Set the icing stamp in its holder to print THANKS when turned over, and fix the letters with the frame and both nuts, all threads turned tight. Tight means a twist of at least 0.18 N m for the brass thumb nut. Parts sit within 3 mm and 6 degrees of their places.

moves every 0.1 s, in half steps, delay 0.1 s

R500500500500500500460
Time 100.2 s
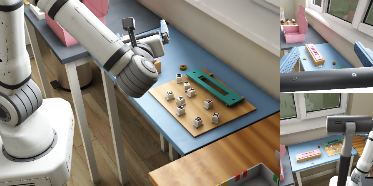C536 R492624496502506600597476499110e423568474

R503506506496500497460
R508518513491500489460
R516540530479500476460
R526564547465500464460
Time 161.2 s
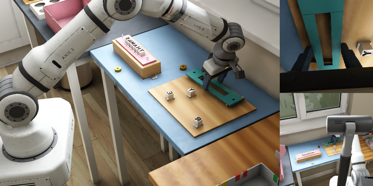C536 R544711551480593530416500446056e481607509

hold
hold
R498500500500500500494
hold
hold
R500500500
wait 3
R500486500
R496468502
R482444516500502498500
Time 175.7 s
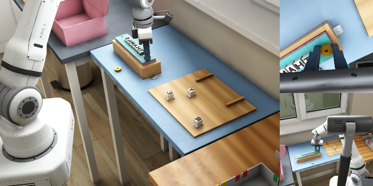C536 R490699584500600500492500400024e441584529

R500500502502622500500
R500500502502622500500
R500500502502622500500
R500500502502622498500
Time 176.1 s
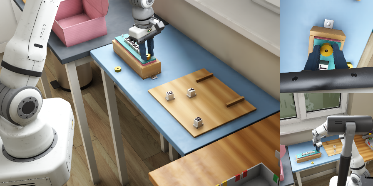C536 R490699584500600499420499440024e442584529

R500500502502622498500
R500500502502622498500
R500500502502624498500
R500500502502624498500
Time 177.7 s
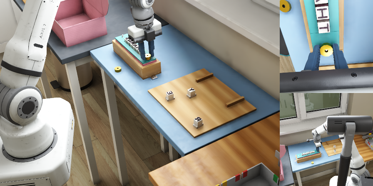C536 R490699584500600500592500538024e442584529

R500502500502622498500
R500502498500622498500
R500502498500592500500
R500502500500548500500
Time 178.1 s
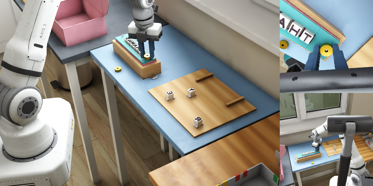C536 R490699584500600500590500457024e442584529

hold
hold
R498500500500500498510
R498500500500500498507
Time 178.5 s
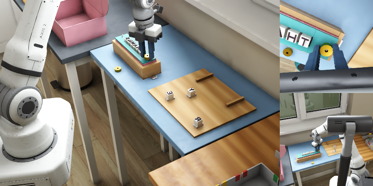C536 R490699584500600500585500447024e442584529

hold
R500500500500498500500
hold
R502500500500468500500
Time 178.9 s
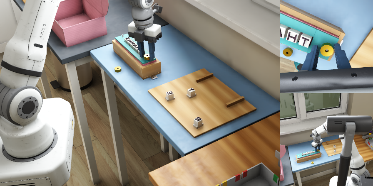C536 R490700584500600500585500447031e441584529

R500500500500422500500
R500500500498386500500
R500500500498374500500
R500500500498372500500
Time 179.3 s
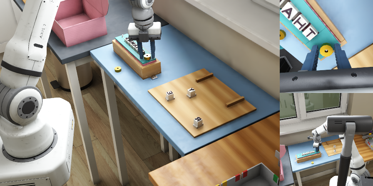C536 R490700584500600500600500500031e442584529

R500500498500372502500
R500500498500372502500
R500500500498372500500
R500500502498372500500
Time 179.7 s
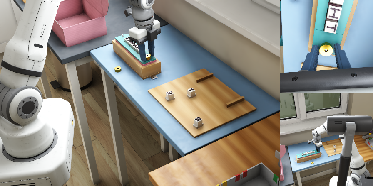C536 R490700584500600500563500578031e442584529

R500500502498372500500
R500500498500374500500
R500500498500374500500
R500498500498372500500
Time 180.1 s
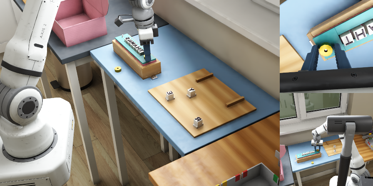C536 R490700584500600500480500598031e442584529

R500500502498372500500
R500500500498372500500
R500500498498372500500
R500500500498372500500
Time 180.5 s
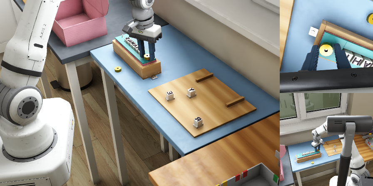C536 R490700584500600500411500546031e442584529

R500500500498372500500
R500500500500372500500
R500498500500372502500
R500500500498372500500
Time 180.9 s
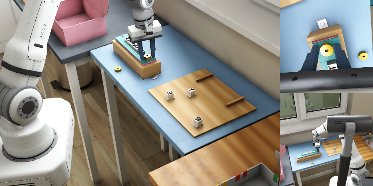C536 R490700584500600500408500461031e442584529

R500500500498372500500
R498500500498372500500
R500500500500374500500
R500500500500372500500
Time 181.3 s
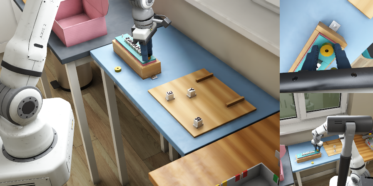C536 R490700584500600500473500404031e442584529

R500500500498372500485
R500498500498404500500
R500500500500452500500
hold
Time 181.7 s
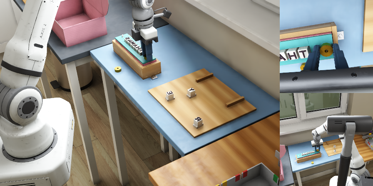C536 R490700584500600500545500411025e442584530

hold
R500500500500530500500
R500500500500578500500
R500500500502614500500
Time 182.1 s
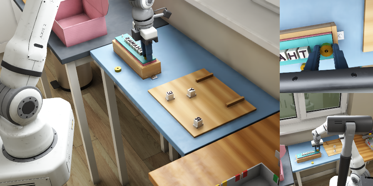C536 R490700584500600500535500406025e442584529

R500500500502626500500
R500500500502628500500
R500500500502628500500
R500500500502628500500
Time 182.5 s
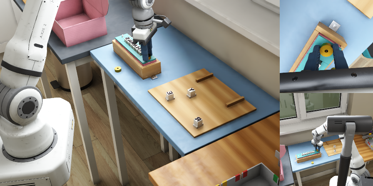C536 R490700584500600500451500413025e442584529

R500500500502628498500
R500500500502628498500
R500500500502628498500
R500500502502628500500
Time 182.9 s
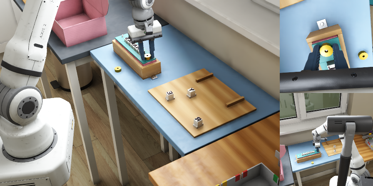C536 R490700584500600500402500483025e442584529

R500500502502628500500
R500500502502628500500
R500500500502628498500
R500500500500628498500
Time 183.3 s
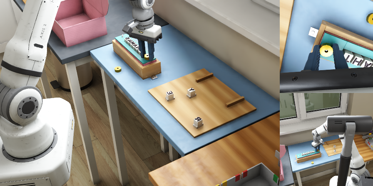C536 R490700584500600500424500565025e442584529

R500500500500626500500
R500500500500626500500
R500500500502628500500
R500500500502628500500
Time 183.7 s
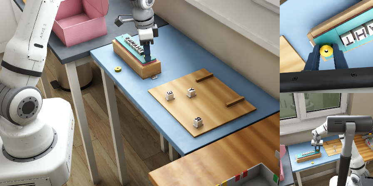C536 R490700584500600500502500600025e442584529

R500500500502628500500
R500500500502628500500
R500500500502628498500
R500500500502628498500
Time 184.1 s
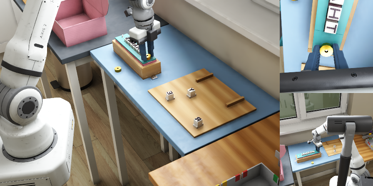C536 R490700584499600500579501561025e442584530

R500500500502628498500
R500500500502628500500
R500500500500628500500
R500500500500598500500
